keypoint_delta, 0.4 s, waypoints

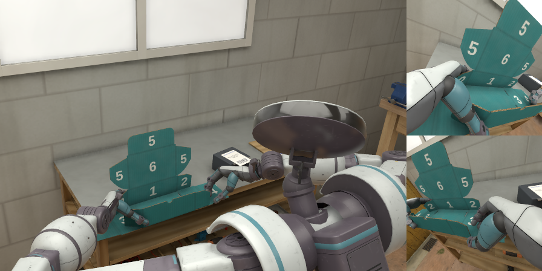R 87 927 1358, -59 70 -40, -58 -2 82, 34, tips 22 31 153, 30 85 154, 6 86 154. L -192 932 1256, 68 57 46, 54 4 -84, 119, tips 22 24 146, 29 -139 147, 7 -132 154. Base. Camera 1784, 2 45 89, 100 -5 0

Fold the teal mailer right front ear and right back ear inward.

R460500500503500496497500504t500500500i500500500m500500500 L500502500501500500501502500t499499500i501502500m499507501 B500500500
